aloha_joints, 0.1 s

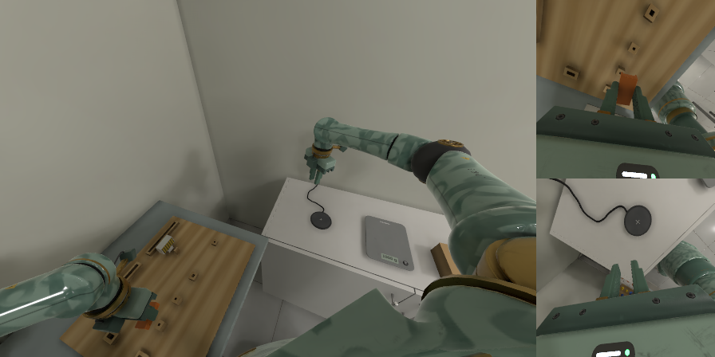R joints 74 55 -80 72 111 -98 132, 510 -422 1049, 1 1 -100, -100 -9 -1, 20. L joints 77 51 -106 124 92 -83 72, 319 191 994, -3 -6 -100, -47 -88 7, 25. Torso joints 481. Base. Camera 104 -35 1526, 68 -31 -67, -41 -91 0
[1.343, 0.886, -1.849, 2.158, 1.612, -1.446, 1.264, 0.23, 1.284, 0.955, -1.396, 1.264, 1.945, -1.708, 2.307, 0.18, 0.481, 0.000, 0.000, 0.000]

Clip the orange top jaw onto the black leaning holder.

[1.388, 1.097, -1.826, 2.214, 1.713, -1.440, 1.082, 0.00, 1.285, 0.956, -1.396, 1.266, 1.945, -1.708, 2.308, 0.18, 0.481, 0.000, 0.000, 0.000]
